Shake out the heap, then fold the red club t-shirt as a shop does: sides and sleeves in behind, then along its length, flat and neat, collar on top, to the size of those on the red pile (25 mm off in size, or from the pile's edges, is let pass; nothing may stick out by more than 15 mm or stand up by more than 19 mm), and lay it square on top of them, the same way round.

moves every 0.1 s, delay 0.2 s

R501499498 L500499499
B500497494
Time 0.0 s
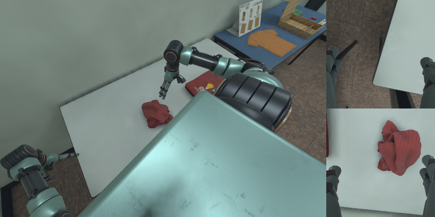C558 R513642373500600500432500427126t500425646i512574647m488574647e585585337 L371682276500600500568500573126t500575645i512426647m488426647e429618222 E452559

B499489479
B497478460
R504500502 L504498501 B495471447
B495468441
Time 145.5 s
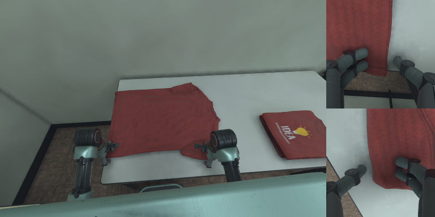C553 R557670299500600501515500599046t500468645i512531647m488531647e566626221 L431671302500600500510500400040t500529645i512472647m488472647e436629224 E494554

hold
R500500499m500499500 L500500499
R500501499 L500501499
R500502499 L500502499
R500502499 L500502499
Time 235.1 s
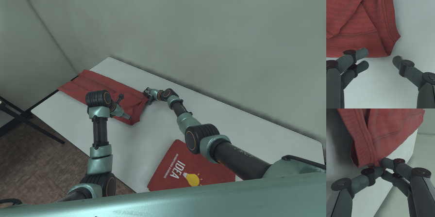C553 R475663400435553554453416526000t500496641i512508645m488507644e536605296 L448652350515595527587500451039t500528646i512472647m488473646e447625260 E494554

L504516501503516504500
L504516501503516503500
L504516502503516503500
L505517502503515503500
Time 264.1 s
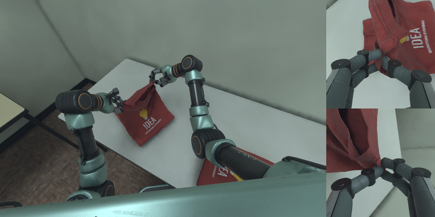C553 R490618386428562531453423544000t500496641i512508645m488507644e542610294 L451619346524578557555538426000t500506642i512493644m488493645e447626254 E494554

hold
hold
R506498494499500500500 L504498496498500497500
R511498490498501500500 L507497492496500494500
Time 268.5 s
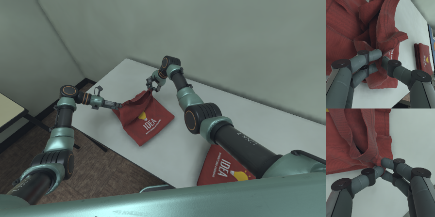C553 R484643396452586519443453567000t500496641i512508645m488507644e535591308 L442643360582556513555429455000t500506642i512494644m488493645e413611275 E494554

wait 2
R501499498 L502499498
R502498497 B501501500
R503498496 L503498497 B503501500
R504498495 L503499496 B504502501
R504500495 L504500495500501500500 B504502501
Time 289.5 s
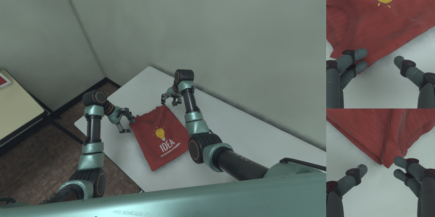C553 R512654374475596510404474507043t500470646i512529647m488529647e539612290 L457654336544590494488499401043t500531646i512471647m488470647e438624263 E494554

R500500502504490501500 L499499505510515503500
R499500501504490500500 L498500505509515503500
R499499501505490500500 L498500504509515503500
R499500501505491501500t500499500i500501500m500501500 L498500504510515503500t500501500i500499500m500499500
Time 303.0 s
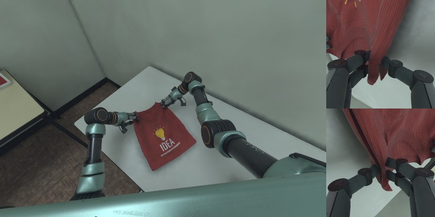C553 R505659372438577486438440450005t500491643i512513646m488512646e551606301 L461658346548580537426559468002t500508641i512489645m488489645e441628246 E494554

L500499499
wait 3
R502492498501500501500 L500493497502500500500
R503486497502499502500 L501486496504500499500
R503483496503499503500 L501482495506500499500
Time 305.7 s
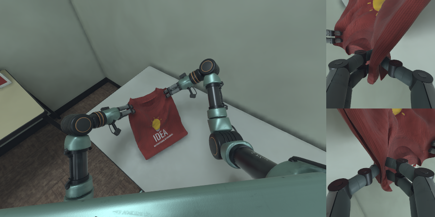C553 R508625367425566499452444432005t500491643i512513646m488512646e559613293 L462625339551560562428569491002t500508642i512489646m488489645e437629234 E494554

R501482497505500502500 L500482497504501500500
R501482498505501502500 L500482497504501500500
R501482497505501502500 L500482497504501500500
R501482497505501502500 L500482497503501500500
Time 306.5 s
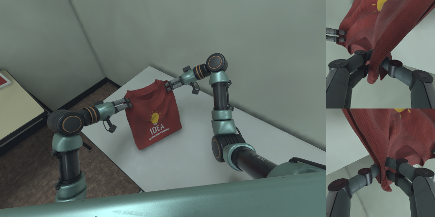C553 R509611366422561511453453425005t500491643i512513646m488512646e561615291 L462611338552554566428570500002t500508642i512489646m488489645e431629237 E494554

R501483500503502501500 L500483502501502501500
R502482500503502501500 L500483502
R502483499503502501500 L500483503501501500500
R502483499503502501500 L500483503501502501500
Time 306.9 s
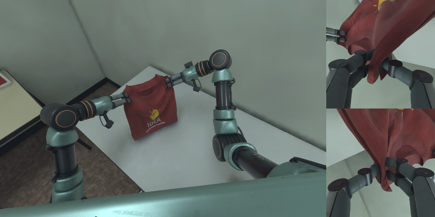C553 R509604367421559516451456425005t500491643i512513646m488512646e562614292 L462604340553553566428569503002t500508642i512489646m488489645e428628243 E494554

R502483500503502501500 L500483502501502501500
R502483500503502501500 L500483502
R502483499504502501500 L500483503501501500500
R501483499504502501500 L500483503501502501500
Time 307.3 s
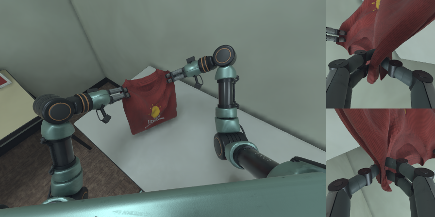C553 R510597367421557521450458424005t500491643i512513646m488512646e563613293 L462597341554553565427568506002t500508642i512489646m488489645e426626250 E494554

R501484499503502501500 L500484502501502501500
R501489499502501501500 L500489500
R501495499
L500498499
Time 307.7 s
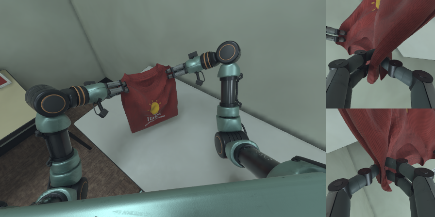C553 R510591367421555526448461424005t500490643i512513646m488512646e564612294 L462591343555552565427568508002t500508642i512489646m488489645e425624257 E494554

hold
L500499499
hold
hold
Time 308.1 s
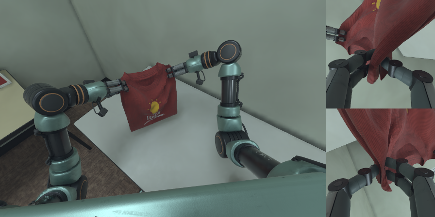C553 R510590368420555526448461424005t500490643i512513646m488512646e564612294 L462590343555552565427568508002t500508642i512489646m488489645e424624258 E494554

hold
hold
hold
hold
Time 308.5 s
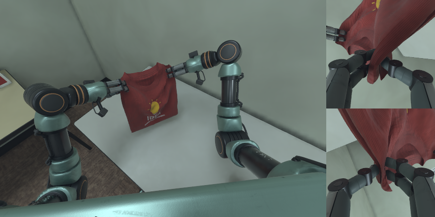C553 R510591368420555526448461424005t500490643i512513646m488512646e564612294 L462590343555552565427568508002t500508642i512489646m488489645e424624258 E494554

hold
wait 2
R502496496498503500500 L499496503502503502500
R505493493496506501500 L499493507504506504500
R506492492496507501500 L498491509504508505500
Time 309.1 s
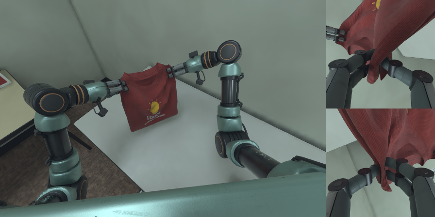C553 R510591367420555526448461424005t500490643i512513646m488512646e564612294 L462590343555552565427567508002t500508642i512489646m488489645e424624258 E494554

R506492492496507501500 L498492509504508506500
R506491492495507501500 L498492509504508506500
R506492492495507501500 L499492509504507505500
R505493493495508501500 L499493512504508504500
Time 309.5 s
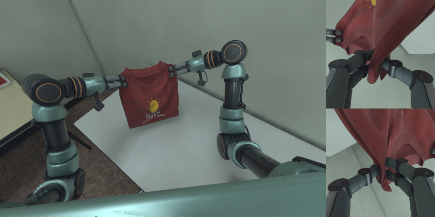C553 R513588365423555531441456432005t500490643i512513646m488512646e566613293 L461588347558553562423561520001t500508642i512489646m488489645e422621263 E494554

R504496494496508502500 L499495514503509503500
R502496495496508503500 L499495516503509503500
R502496495495508503500 L499496516503509502500
R503496495495508502500 L500496515503509502500
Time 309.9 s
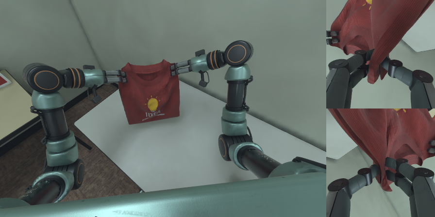C553 R515586363425556536435450443005t500490643i512513646m488512646e567614292 L461585353562553557423556532001t500508642i512489646m488489645e420618270 E494554

R503497494496509502500 L500496515503510502500
R503497492496509503500 L502497514503511501500
R503498490495509504500 L503498513502512500500
R504499489494509504500 L504499512501512500500
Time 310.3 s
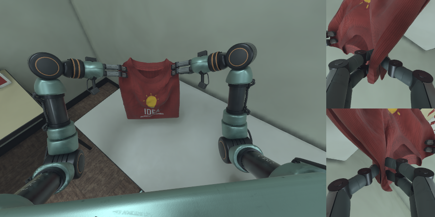C553 R516585361428556541431444454005t500490643i512513646m488512646e567615290 L461584359568553550427552545001t500508642i512489646m488489645e420613277 E494554

R504499489494510504500 L505498512501512500500
R504499489495510504500 L505499512501512500500
R503499489495509504500 L505499512501512499500
R502499489495509504500 L506499512501512499500
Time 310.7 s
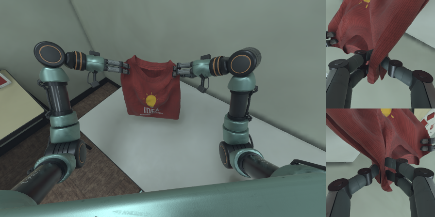C553 R517584357431555547429437469005t500490643i512513646m488512646e568617286 L463584365576552538436551558001t500508642i512489646m488489645e422609284 E494554

R501499489496510504500 L507499512501512499500
R500499489497510505500 L508499512501512499500
R500499489497510505500 L508499511501513499500
R500499490497510505500 L508498511501513499500
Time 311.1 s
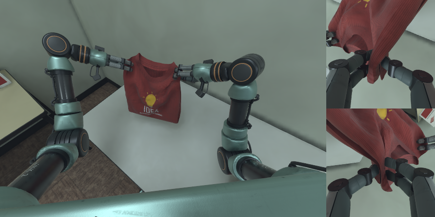C553 R518584353435554553430431483005t500490643i512512646m488511645e566620282 L466584370583551524449552568001t500507642i512489646m488489645e424603291 E494554

R500499490497509505500 L508498511501512499500
R500499493498506503500 L504499506500507500500
L502499501
hold
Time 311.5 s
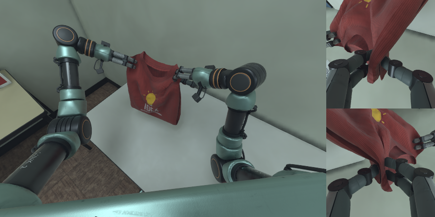C553 R518584350438552559433426495005t500490643i512512646m488511645e559623276 L469584374587549509462552577001t500507642i512489646m488489646e428594299 E494554

hold
hold
hold
hold
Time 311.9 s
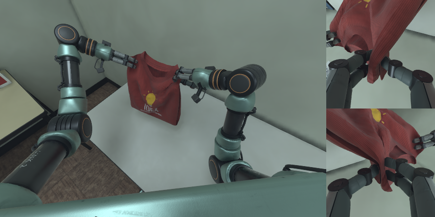C553 R518584349439552560433426496005t500490643i512512646m488511645e558623276 L470584375587549509463552577001t500507642i512489646m488489646e428593300 E494554

hold
hold
hold
hold
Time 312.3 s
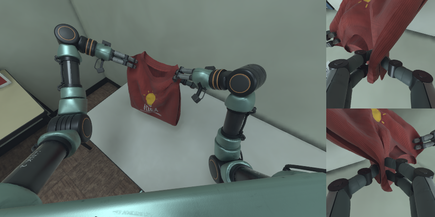C553 R518584349439552560433426496005t500490643i512512646m488511645e558623276 L470584375587549509463552577001t500507642i512489646m488489646e428593300 E494554

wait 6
B500501498
B499503493
B499505486
B498508479
B498510472
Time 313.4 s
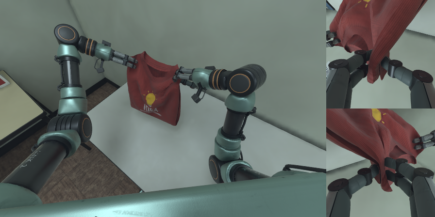C553 R518584349439552560433426496005t500490643i512512646m488511645e557623276 L469584375586549509462552577001t500507642i512489646m488489646e428593299 E494554

B498513467
B498515461
B497517455
Lt500479488 B496519449
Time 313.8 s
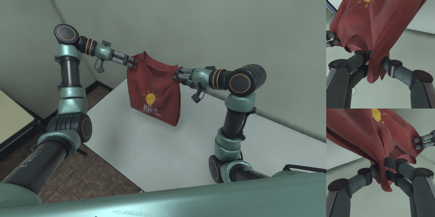C553 R518584349439552560433426496005t500490643i512512646m488511645e557623276 L469584375586549509462552577001t500507642i512489646m488489646e428593300 E494554

B496521445
B496523439
B497525433
B496526431
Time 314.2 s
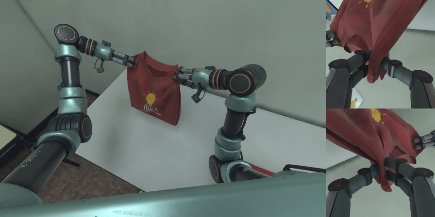C553 R518584349439552560433426496005t500490643i512512646m488511645e557623277 L469584375586549509462552577001t500507641i512489646m488489646e427593298 E494554

B496528426
B496530421
B496531419
B495531417
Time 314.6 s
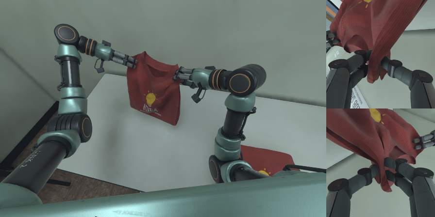C553 R518584349439552560433426496005t500490643i512512646m488511645e558623278 L469584375586549509462552577001t500507641i512489646m488489646e427593298 E494554

B495531416
B496532414
Ri500491497m500491497 B496533413
B496534409
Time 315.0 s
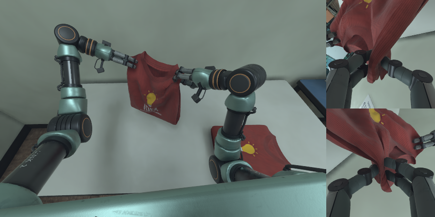C553 R518584349439552560433426496005t500490643i512512646m488511645e558623276 L470584375587549509463552577001t500507641i512489646m488489646e428593300 E494554

Rt500511495 B495534411
Rt500513494i500490496m500490496 B495534410
Rt500511496i500492497m500491497 B495533413
Rt500511495 B496533414
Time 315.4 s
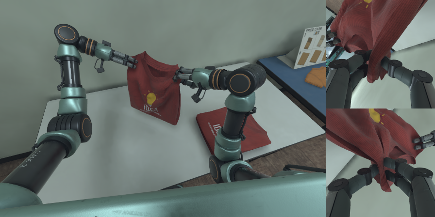C553 R518584349439552560433426496005t500489644i512511646m488511645e558623276 L470584375587549509463552577001t500507641i512489646m488489646e428593300 E494554

B496533413
Rt500512495i500491497 Lt500479488 B496532415
Rt500514493i500489495m500489495 B496530419
Rt500515493m500488495 B496529423
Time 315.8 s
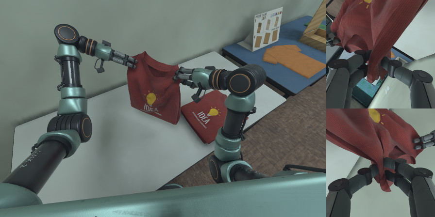C553 R518584350439552560433426496005t500489644i512511646m488511646e558623278 L470584375587549509463552577001t500507641i512489646m488489646e427593298 E494554

Rt500512494i500491496m500491496 Li500522489 B496528425
Rt500513494m500490496 B496526431
Rt500514493i500490496 B496525433
Rt500512495i500492497m500491497 B496523439
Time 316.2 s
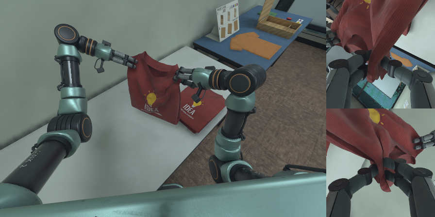C553 R518584349439552560433426496004t500489644i512511645m488510645e558623278 L470584375587549509463552577001t500507641i512489646m488489646e428593298 E494554

B496521444
B497519451
B497517456
R501499499t500513494 B497514461
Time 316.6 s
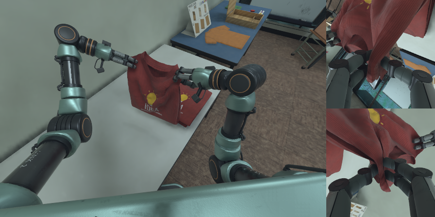C553 R518584349439552560433426496005t500489645i512511645m488510646e558623277 L470584375587549509463552577001t500507641i512489646m488489646e428593299 E494554

Ri500491497 B497512467
Lm500522489 B498510473
B499508480
Rm500490496 B499505486
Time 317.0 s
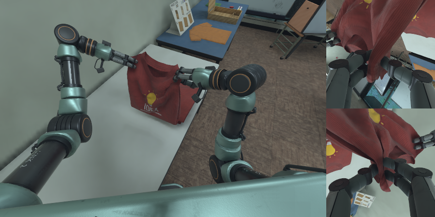C553 R518584349439552560433426496004t500489645i512511646m488510646e558623276 L470584375587549509463552577001t500507641i512489646m488489646e428593300 E494554

B500502493
hold
hold
hold
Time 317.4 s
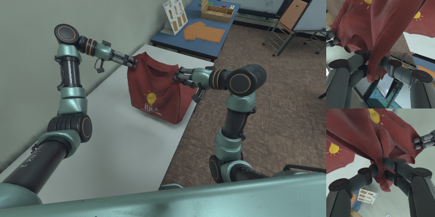C553 R518584349439552560433426496004t500489645i512510646m488510646e558623276 L470584375587549509463552577001t500507641i512489646m488489646e429593300 E494554

hold
hold
hold
hold
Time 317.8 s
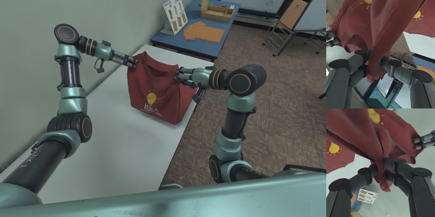C553 R518584349439552560433426496004t500489645i512511646m488510646e558623276 L470584375587549509462552577001t500507641i512489646m488489646e428593300 E494554

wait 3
R502501501 L503500501
R505502503 L505502504
R507503505500501499500 L506503505
R507503505 L506503505
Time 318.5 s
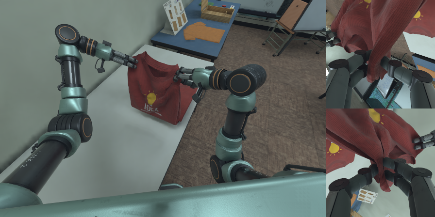C553 R519585350439552560433426496004t500489645i512511646m488510646e559623276 L470585375587549509463552577001t500507641i512489646m488489646e429593300 E494554

R505503504 L506503505501500501500
R505502504500500499500 L506503505
R506502504 L506502504
R506502504500501499500 L505502504
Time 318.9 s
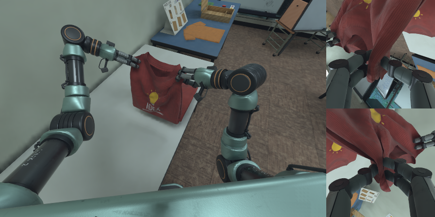C553 R521587352440553560432426497004t500489645i512511646m488510646e565623276 L473586378586550509462551577001t500507641i512489646m488489646e431591301 E494554

R506503504 L505503505
R505503504 L506502505
R506503504500500499500 L506502505
R506502505 L506502505500499501500
